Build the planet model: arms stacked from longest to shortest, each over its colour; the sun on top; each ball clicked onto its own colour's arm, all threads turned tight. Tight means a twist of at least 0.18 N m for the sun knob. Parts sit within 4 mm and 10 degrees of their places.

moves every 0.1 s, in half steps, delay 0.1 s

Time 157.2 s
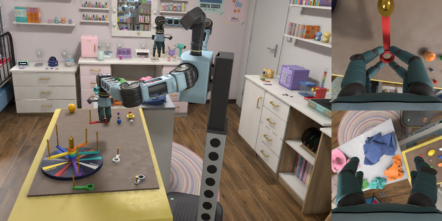C521 R489600784500600500478500402112t519434631i519566631m481566631r481434631e563551770 L421663627500600500456500590009t519513631i519487630m481489630r481512631e466605565

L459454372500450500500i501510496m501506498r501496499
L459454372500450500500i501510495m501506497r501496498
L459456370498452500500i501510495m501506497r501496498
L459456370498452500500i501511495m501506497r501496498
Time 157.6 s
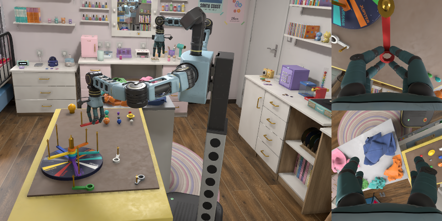C521 R489600784500600500478500402112t519434631i519566631m481566631r481434631e563551770 L413655604500600501431499572009t519513631i519487630m481489630r481512630e473601556

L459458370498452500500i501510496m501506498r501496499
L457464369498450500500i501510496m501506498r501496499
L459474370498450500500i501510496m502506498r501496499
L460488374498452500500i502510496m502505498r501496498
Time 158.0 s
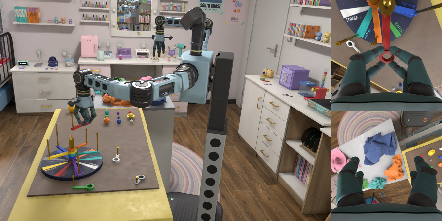C521 R489600784500600500478500402112t519434631i519566631m481566631r481434631e563551770 L406647580500600501413500549009t519512631i519488630m481490630r481512630e476599553

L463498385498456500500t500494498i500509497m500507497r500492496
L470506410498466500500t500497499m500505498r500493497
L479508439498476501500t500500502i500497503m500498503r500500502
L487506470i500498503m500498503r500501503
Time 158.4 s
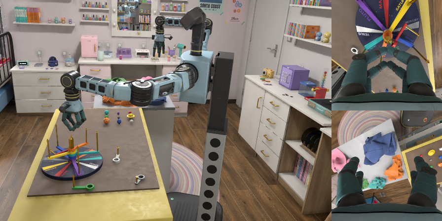C521 R489600784500600500478500402112t519434631i519566631m481566631r481434631e563551770 L400647561501600501403500525000t518507629i519494628m481494628r481507628e475598554

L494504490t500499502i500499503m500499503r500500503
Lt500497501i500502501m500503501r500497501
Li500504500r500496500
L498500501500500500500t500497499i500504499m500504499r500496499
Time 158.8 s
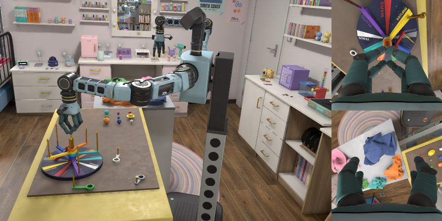C521 R489600784500600500478500402112t519434631i519566631m481566631r481434631e563551770 L400647558500600500402500522000t518506632i519492631m481493631r481507632e475598554

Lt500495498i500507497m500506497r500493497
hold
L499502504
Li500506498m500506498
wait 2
